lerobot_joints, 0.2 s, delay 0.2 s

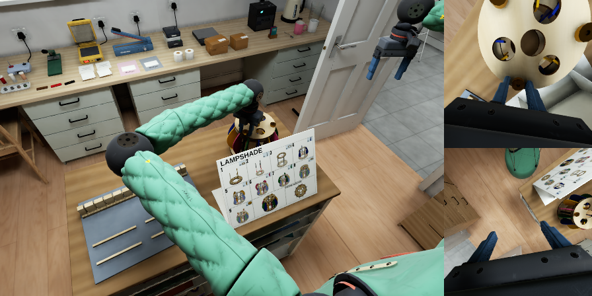R joints 140 59 -125 109 -57 96 -122, 653 -370 481, -16 4 -99, 26 97 0, 91. L joints 92 31 -98 97 90 -83 -165, 800 51 185, 0 0 -100, -77 -64 0, 33. Torso joints 748. Base. Camera 107 410 970, 61 -22 -76, -31 -95 3
{"right_j1.pos": 139.8, "right_j2.pos": 58.9, "right_j3.pos": -125.2, "right_j4.pos": 109.3, "right_j5.pos": -57.3, "right_j6.pos": 95.9, "right_j7.pos": -121.6, "right_grip.pos": 83, "left_j1.pos": 92.0, "left_j2.pos": 31.2, "left_j3.pos": -97.7, "left_j4.pos": 97.2, "left_j5.pos": 90.4, "left_j6.pos": -82.9, "left_j7.pos": -164.6, "left_grip.pos": 30, "t1.pos": 747.6, "forward.pos": 0.0, "left.pos": 0.0, "turn_left.pos": 0.0}

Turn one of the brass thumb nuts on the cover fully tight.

{"right_j1.pos": 132.1, "right_j2.pos": 55.5, "right_j3.pos": -128.4, "right_j4.pos": 104.5, "right_j5.pos": -47.4, "right_j6.pos": 88.0, "right_j7.pos": -104.6, "right_grip.pos": 70, "left_j1.pos": 92.7, "left_j2.pos": 31.2, "left_j3.pos": -98.4, "left_j4.pos": 97.5, "left_j5.pos": 90.8, "left_j6.pos": -82.4, "left_j7.pos": -164.4, "left_grip.pos": 30, "t1.pos": 747.2, "forward.pos": 0.0, "left.pos": 0.0, "turn_left.pos": 0.0}
